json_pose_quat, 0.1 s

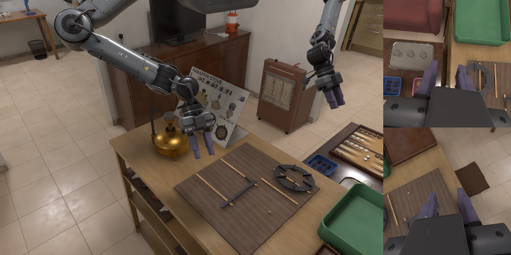R 413 -303 313, 64 -6 -76, -9 -100 0, 36. L 414 302 311, 64 6 -77, 10 -100 1, 34. Base. Camera 937 -606 854, -72 36 -59, 46 89 -2
{"right": {"position": [0.413, -0.303, 0.313], "rotation": [0.017, 0.938, -0.044, 0.343], "gripper": 0.036}, "left": {"position": [0.414, 0.302, 0.311], "rotation": [0.014, -0.939, -0.048, -0.339], "gripper": 0.034}, "base": [0.000, 0.000, 0.000]}

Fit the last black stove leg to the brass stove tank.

{"right": {"position": [0.412, -0.302, 0.313], "rotation": [0.016, 0.938, -0.044, 0.343]}, "left": {"position": [0.414, 0.303, 0.311], "rotation": [0.015, -0.939, -0.048, -0.340]}, "base": [0.013, -0.008, 0.097]}
